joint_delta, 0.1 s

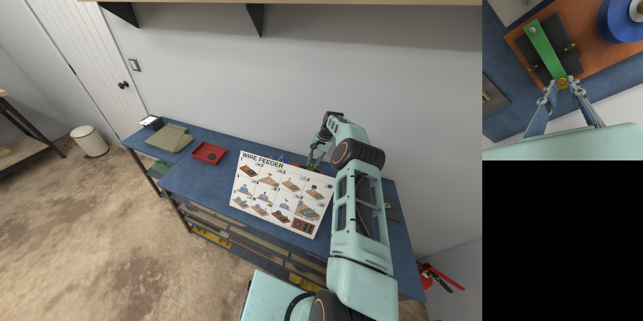R joints 2 74 12 35 -12 71 -159, 729 24 888, 1 0 -100, 26 97 0, 26. Torso joints 407. Base. Camera -5 165 1545, 65 26 -71, 37 -93 0

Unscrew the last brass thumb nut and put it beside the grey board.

R500502503496497503482475 B500500500
